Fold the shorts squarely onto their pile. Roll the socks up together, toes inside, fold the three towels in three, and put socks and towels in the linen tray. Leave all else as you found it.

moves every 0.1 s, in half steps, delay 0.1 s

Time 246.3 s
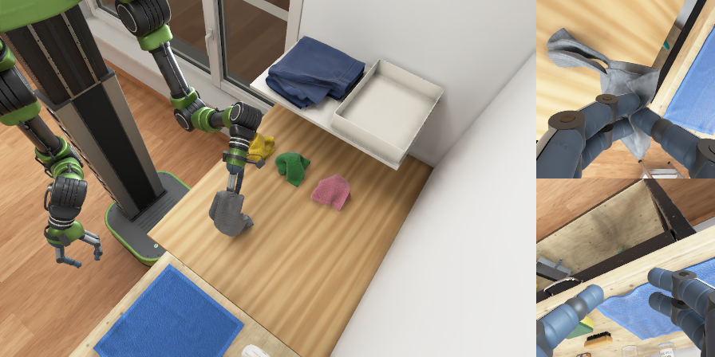C558 R381751331524591466586496551037t500473646i512527646m488527646e338748415 L488732385491590458479457412000t500514643i512503645m488501644e445742468

L515442560
L516442562498504501500
L516444565498504501500
L517446566498504501500
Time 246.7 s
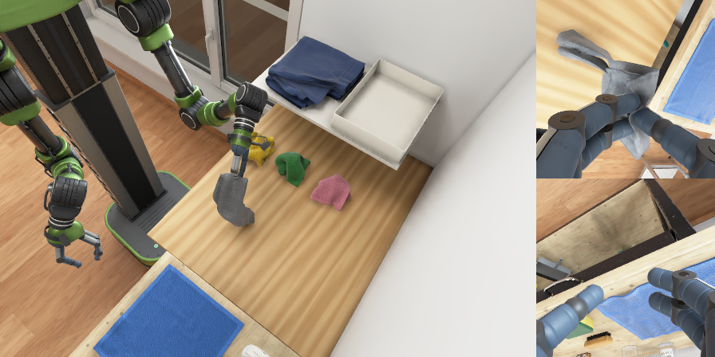C558 R381751331524591466586496551037t500473646i512527646m488527646e338748415 L490722395490590457478456413000t500514643i512503645m488501644e450740469

L516450569500504500500
L513456573498506501500
L511466577
L510474579496504500500
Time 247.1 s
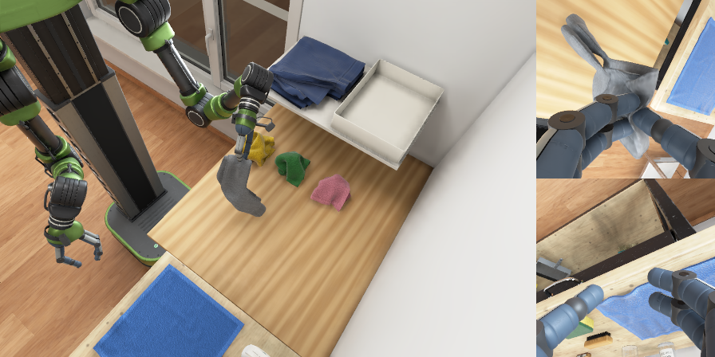C558 R381751331524591466586496551037t500473646i512527646m488527646e338748415 L493714407488589457476455414000t500514643i512503645m488501644e455739472

L507482583496504500500
L504484585497504502500
L502488586497504502500
L499490583497504502500
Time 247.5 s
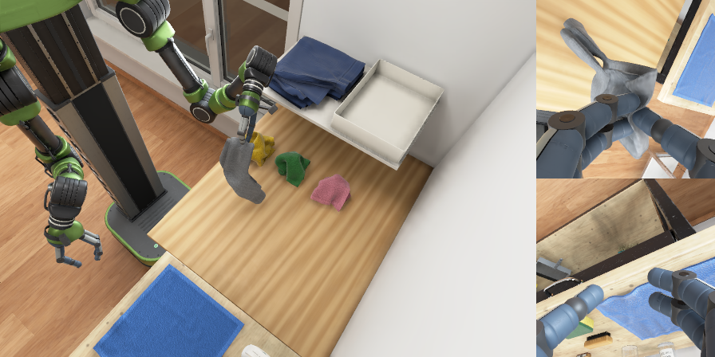C558 R381751331524591466586496551037t500473646i512527646m488527646e338748415 L494711420487588455474453416000t500514643i512503645m488501644e457739478

L496492571497504502500
L495496556
L494496535498502501500
hold
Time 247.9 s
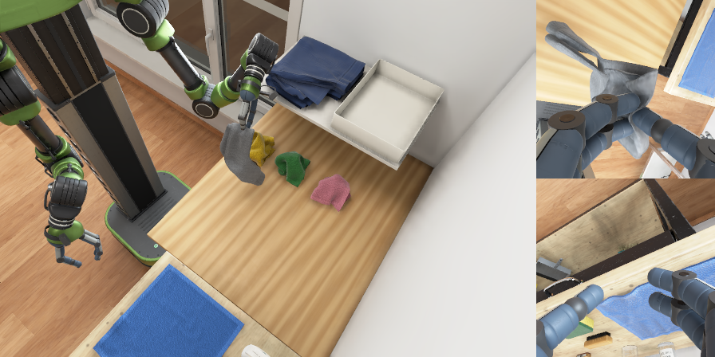C558 R381751331524591466586496551037t500473646i512527646m488527646e338748415 L494710432485587453473451417000t500514643i512503645m488501644e457740483

hold
hold
hold
hold
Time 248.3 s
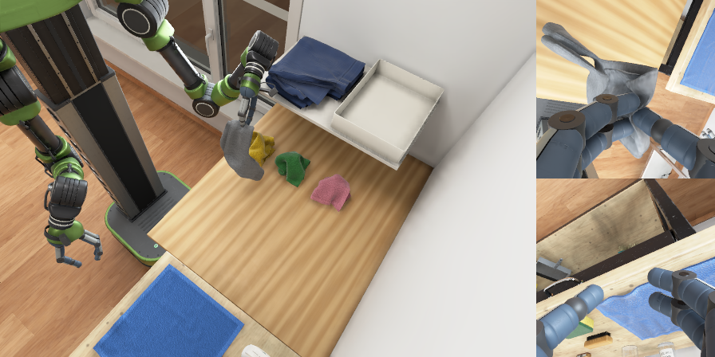C558 R381751331524591466586496551037t500473646i512527646m488527646e338748415 L494710433485587453473451417000t500514643i512503645m488501644e457740483

hold
L497500499
hold
hold
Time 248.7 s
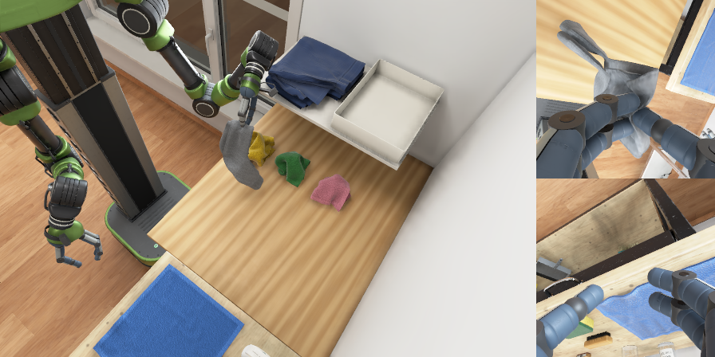C558 R381751331524591466586496551037t500473646i512527646m488527646e338748415 L494710433485587453473451417000t500514643i512503645m488501644e457740483

hold
hold
hold
hold
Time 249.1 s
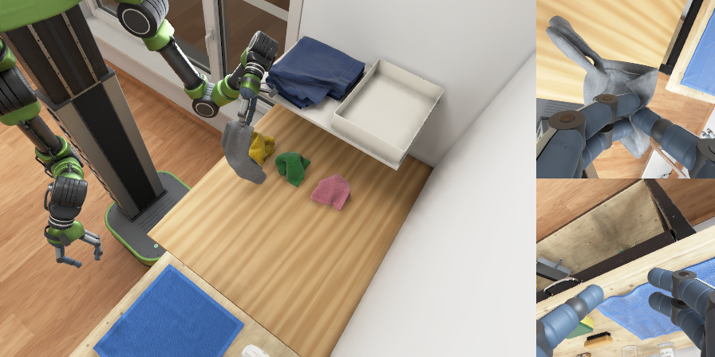C558 R381751331524591466586496551037t500473646i512527646m488527646e338748415 L494710433485587453473451417000t500514643i512503645m488501644e457740483

hold
hold
hold
hold
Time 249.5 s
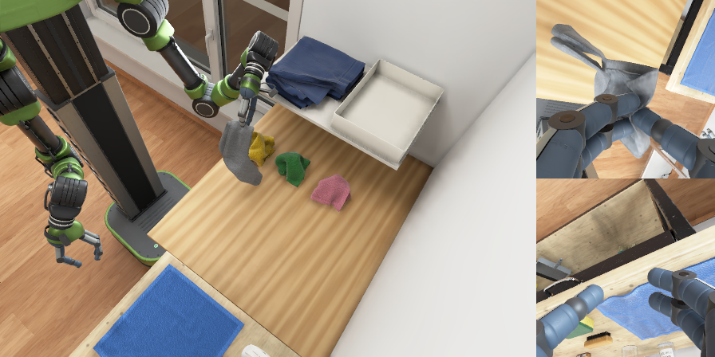C558 R381751331524591466586496551037t500473646i512527646m488527646e338748415 L494710433485587453473451417000t500514643i512503645m488501644e457740483

hold
hold
hold
hold
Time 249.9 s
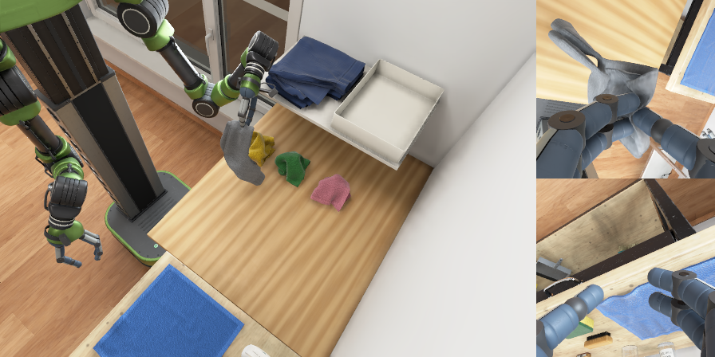C558 R381751331524591466586496551037t500473646i512527646m488527646e338748415 L494710433485587453473451417000t500514643i512503645m488501644e457740483

hold
hold
hold
hold
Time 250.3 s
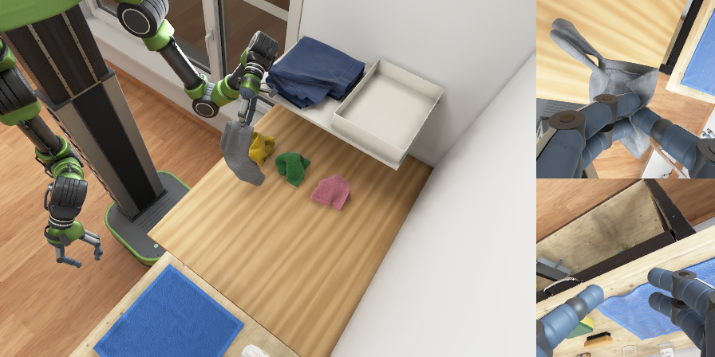C558 R381751331524591466586496551037t500473646i512527646m488527646e338748415 L494710433485587453473451417000t500514643i512503645m488501644e457740483

hold
hold
hold
hold
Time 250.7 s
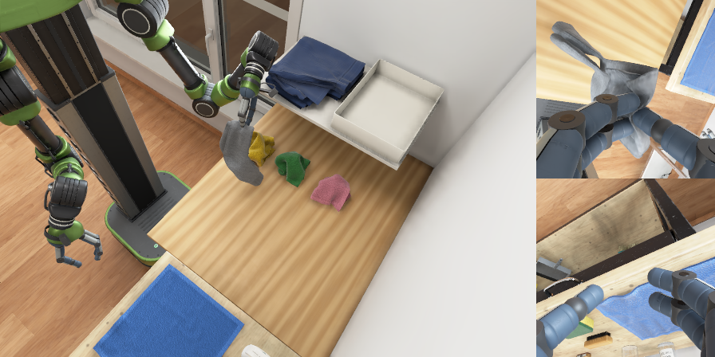C558 R381751331524591466586496551037t500473646i512527646m488527646e338748415 L494710433485587453473451417000t500514643i512503645m488501644e457740483

hold
hold
hold
hold
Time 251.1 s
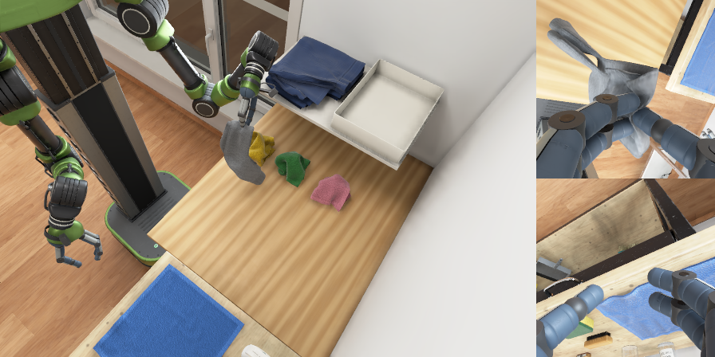C558 R381751331524591466586496551037t500473646i512527646m488527646e338748415 L494710433485587453473451417000t500514643i512503645m488501644e457740483

hold
hold
hold
hold
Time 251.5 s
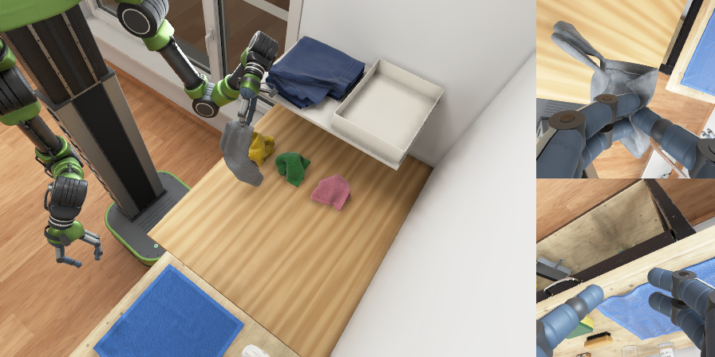C558 R381751331524591466586496551037t500473646i512527646m488527646e338748415 L494710433485587453473451417000t500514643i512503645m488501644e457740483

hold
hold
hold
hold
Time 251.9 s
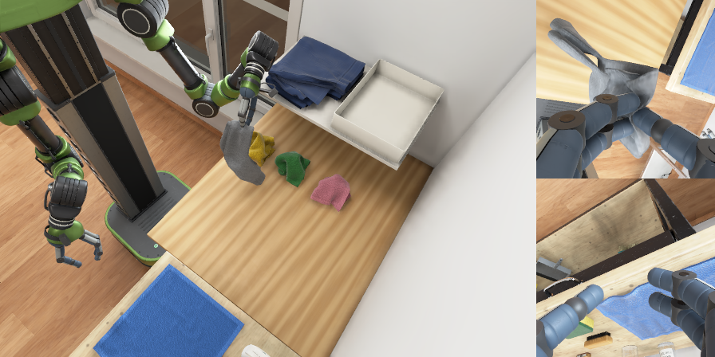C558 R381751331524591466586496551037t500473646i512527646m488527646e338748415 L494710433485587453473451417000t500514643i512503645m488501644e457740483

hold
hold
hold
hold
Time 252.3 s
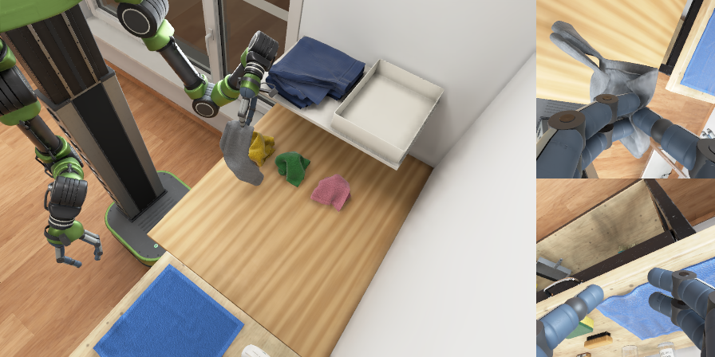C558 R381751331524591466586496551037t500473646i512527646m488527646e338748415 L494710433485587453473451417000t500514643i512503645m488501644e457740483

hold
hold
hold
hold
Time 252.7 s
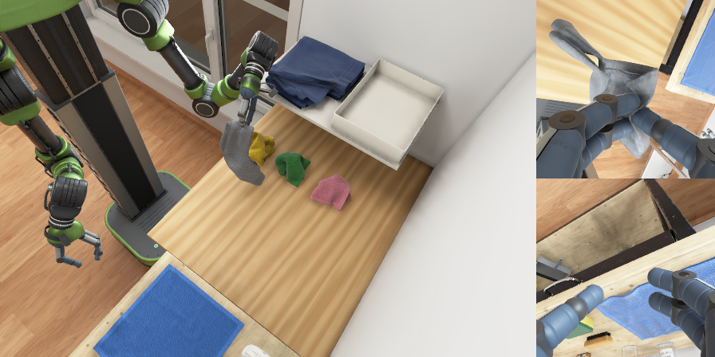C558 R381751331524591466586496551037t500473646i512527646m488527646e338748415 L494710433485587453473451417000t500514643i512503645m488501644e457740483

L496510497
L495522496
L495540487
L494552478
L491558468
